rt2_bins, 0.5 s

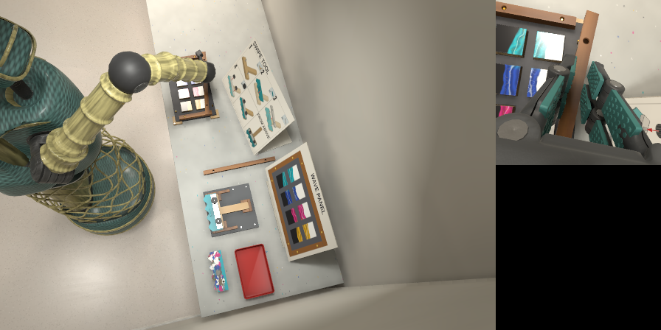R 694 186 111, 9 59 -80, 99 -16 -1, 17. Base. Camera 552 -790 1601, 14 30 -94, 97 -24 7

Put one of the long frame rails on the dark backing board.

0 134 149 98 130 128 153 234 128 128 128
